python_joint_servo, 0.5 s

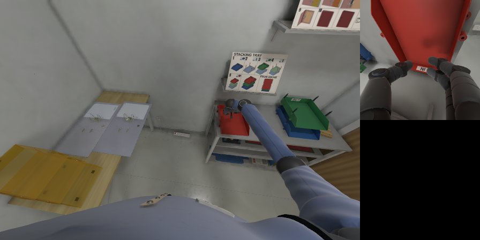R joints 35 30 -36 81 -43 -74 -15, 954 -354 149, 47 -34 -81, 15 94 -30, 35, tips 0 -30 177, 15 29 178, -15 28 178. Torso joints 927. Base. Camera 133 5 977, 62 10 -78, 15 -99 0
arm.servo_j([0.618, 0.519, -0.627, 1.407, -0.757, -1.300, -0.264])
arm.gripper.move(0.035)
arm.move_thumb(0.000, -0.030, 0.177)
arm.move_index(0.015, 0.029, 0.178)
arm.move_middle(-0.015, 0.028, 0.178)
torso.move(0.927)
base.move(0.000, 0.000, 0.000)

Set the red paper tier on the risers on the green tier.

arm.servo_j([0.658, 0.455, -0.708, 1.391, -0.681, -1.349, -0.486])
arm.gripper.move(0.036)
arm.move_middle(-0.015, 0.029, 0.179)
